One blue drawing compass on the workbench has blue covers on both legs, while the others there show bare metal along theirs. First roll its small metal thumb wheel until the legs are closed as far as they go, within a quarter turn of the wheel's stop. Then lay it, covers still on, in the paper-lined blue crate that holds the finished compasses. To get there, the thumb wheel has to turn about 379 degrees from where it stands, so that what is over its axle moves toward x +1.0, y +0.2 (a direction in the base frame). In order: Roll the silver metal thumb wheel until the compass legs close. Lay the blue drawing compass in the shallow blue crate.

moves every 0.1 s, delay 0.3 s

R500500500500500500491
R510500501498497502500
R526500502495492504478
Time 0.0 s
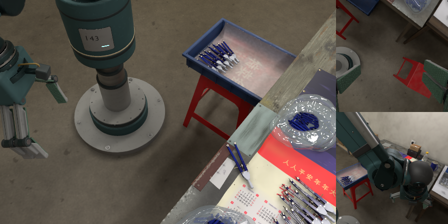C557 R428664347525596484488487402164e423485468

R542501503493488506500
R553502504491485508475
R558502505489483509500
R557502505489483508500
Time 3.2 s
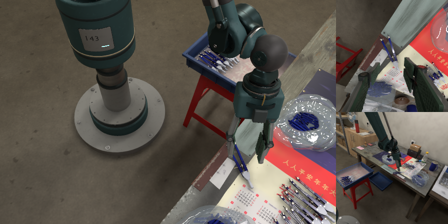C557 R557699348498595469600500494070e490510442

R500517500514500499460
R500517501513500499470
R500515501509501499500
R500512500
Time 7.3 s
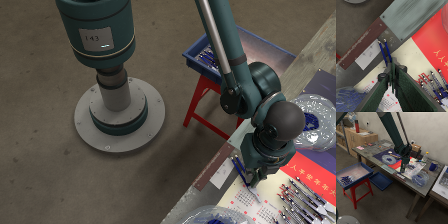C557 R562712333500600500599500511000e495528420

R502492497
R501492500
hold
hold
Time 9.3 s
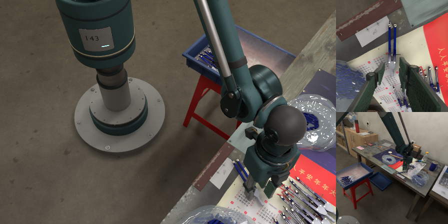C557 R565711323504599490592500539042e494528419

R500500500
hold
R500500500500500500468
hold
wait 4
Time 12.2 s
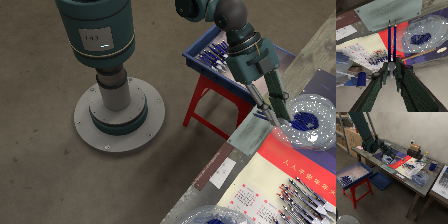C557 R578677367550569448581484556021e481498457

R518516558504492501500
R517517558505491502500
R517518558507492504500
R518519558508492505500
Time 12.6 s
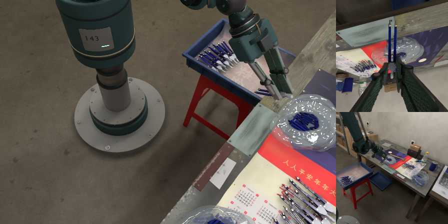C557 R586682393555570454575483564021e487499464

R518519559508492507500
R517519558509492509500
R517520558510493511500
R517521558510493512500
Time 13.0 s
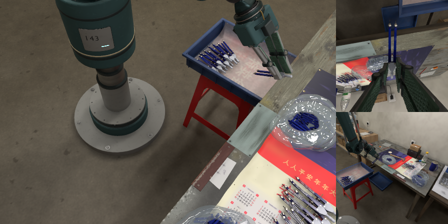C557 R593690419556575464569482570021e495501471

R517520558509493513500
R517520557509494514500
R517521558509495515500
R516521557508496515500
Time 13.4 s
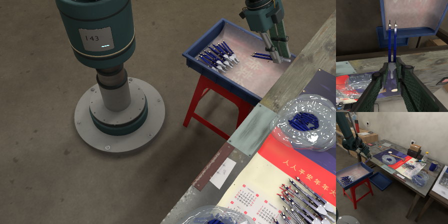C557 R600698444545586477565486574021e502502481

R515521552507497515500
R513521546506498513500
R510521535505498509500
R508520524504499505500
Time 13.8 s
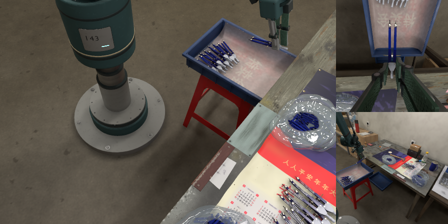C557 R607707469527595487563493577021e511507490

R504513512503500503500
R502505504
hold
hold
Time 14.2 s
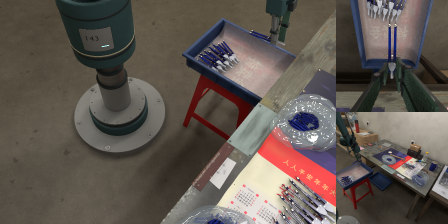C557 R611716483516598491563497578021e522514497

hold
R500504500e500503500
R500510500e500510500
R500517500e499517500
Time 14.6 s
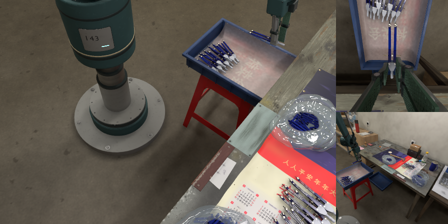C557 R611716483515599493563496578021e523515496

R500522500e501522500
R500526500e504525500
R500526500e503524500
R500519501e500519500
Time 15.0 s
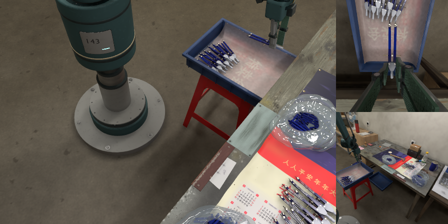C557 R611722483515599493563496578021e524519496

R499517501e498518500
R499520500e499520500
R500520499e500520500
R500519500e499520500
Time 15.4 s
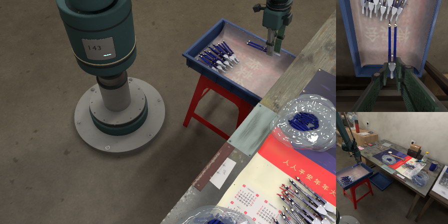C557 R611732484515599493563496578021e525529496

R500521500e500521500
R500520500e500520500
R500514500e496516501
R500506500e495508501
